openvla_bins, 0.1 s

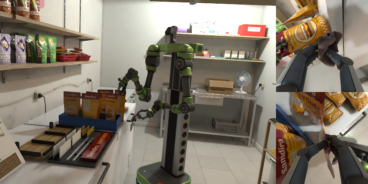R -171 17 2026, -33 84 42, 70 -8 71, 0, tips 0 8 138, 12 14 151, -12 14 151. L 1 217 2060, -96 12 -25, 20 94 -29, 0, tips 0 11 145, 12 -7 147, -12 -5 147. Base. Camera 1477, 6 -98 -17

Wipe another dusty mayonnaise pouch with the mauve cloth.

128 128 128 127 126 126 0 128 128 128 128 128 128 128 128 128 128 128 128 128 128 128 0 128 128 128 128 128 128 128 128 128 128 128 128
